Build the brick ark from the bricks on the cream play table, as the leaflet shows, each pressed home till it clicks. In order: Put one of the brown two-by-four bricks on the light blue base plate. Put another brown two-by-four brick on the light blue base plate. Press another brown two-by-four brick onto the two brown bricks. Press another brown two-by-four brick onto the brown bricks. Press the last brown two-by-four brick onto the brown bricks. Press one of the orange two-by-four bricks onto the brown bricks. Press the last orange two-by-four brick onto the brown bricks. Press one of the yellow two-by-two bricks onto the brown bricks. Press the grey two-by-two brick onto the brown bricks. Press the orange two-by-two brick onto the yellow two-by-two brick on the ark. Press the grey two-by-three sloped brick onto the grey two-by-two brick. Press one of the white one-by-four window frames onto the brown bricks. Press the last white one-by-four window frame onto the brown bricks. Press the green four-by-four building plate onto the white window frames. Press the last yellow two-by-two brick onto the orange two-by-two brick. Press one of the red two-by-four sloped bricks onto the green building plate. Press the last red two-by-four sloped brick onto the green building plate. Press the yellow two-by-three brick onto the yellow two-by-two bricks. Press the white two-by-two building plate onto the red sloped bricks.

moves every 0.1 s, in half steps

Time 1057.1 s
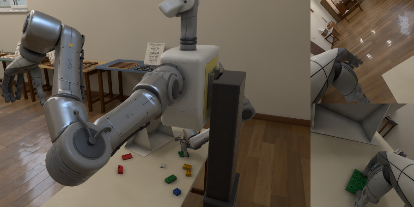C521 R541730623500600500490500600027t515520623i517581624m507547570r489545561e615634572 L404566431500600500592500460104t509510633i525388635m506387635r489387631e460571359

hold
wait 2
R500498500
R500492500
R502482499
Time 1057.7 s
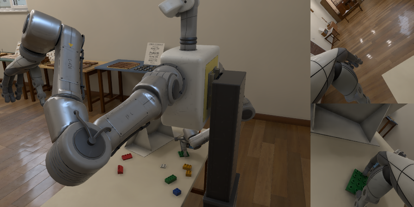C521 R541729623500600500490500600028t515520623i517581624m507548568r489546560e615634572 L404566431500600500592500460104t509510633i525388635m506387635r489387631e460571359

R503472501
R503460501500496500500
R503446501499490498500e528466527
R504440505500484500500
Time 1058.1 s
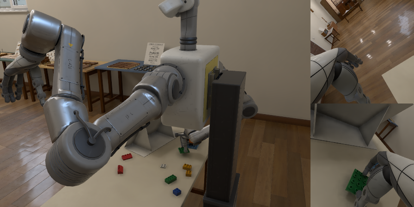C521 R541721623500600500487500599028t515520623i517581624m507548568r489546560e619629575 L404566431500600500592500460104t509510633i525388635m506387635r489387631e460571359

R504442507498480501500
R506450511498478501500
R508458510500478500500
R509464514500478500500
